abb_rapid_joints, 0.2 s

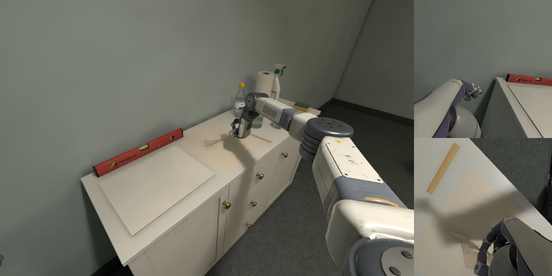R joints 79 53 -83 41 98 -64 150, 709 -555 193, 83 22 -51, -49 -13 -86, 0, tips 20 39 106, 20 50 108, 6 45 63, -10 43 56, -22 42 51. L joints -16 47 7 138 40 -46 69, 459 222 231, 35 -70 -63, -93 -35 -13, 96, tips 15 12 123, 21 -106 124, 4 -106 125, -13 -107 122, -28 -104 102. Torso joints 665. Base. Head -32 35. Camera 125 -47 684, 69 -43 -57, -53 -85 0
T_ROB_R: MoveAbsJ [79.2,52.9,-82.8,41.1,97.8,-64.3,150.2], vmax, fine, tool0;
T_ROB_R: g_MoveTo 0.0;
T_ROB_R: Set_thumb [19.6,39.3,105.6];
T_ROB_R: Set_index [19.5,50.0,107.8];
T_ROB_R: Set_middle [6.3,44.9,62.8];
T_ROB_R: Set_ring [-10.3,43.2,55.9];
T_ROB_R: Set_little [-22.1,41.7,51.0];
T_ROB_L: MoveAbsJ [-16.5,46.6,6.6,137.6,39.7,-46.2,69.4], vmax, fine, tool0;
T_ROB_L: g_MoveTo 96.0;
T_ROB_L: Set_thumb [15.0,12.0,123.1];
T_ROB_L: Set_index [21.1,-105.6,124.2];
T_ROB_L: Set_middle [4.0,-106.2,125.3];
T_ROB_L: Set_ring [-12.6,-106.9,121.5];
T_ROB_L: Set_little [-28.1,-104.4,102.2];
Set_torso [665.3];
Set_base [0.0,0.0,0.0];
Set_head [-32.1,35.0];

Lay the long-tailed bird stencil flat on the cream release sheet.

T_ROB_R: MoveAbsJ [77.9,53.0,-83.6,41.6,96.7,-65.3,151.0], vmax, fine, tool0;
T_ROB_R: Set_thumb [18.8,45.9,102.3];
T_ROB_R: Set_index [21.4,41.5,102.3];
T_ROB_R: Set_middle [6.2,44.2,63.4];
T_ROB_R: Set_ring [-10.8,42.8,55.3];
T_ROB_R: Set_little [-21.6,41.5,51.2];
Set_base [-0.1,-0.1,0.0];
Set_head [-32.0,35.0];
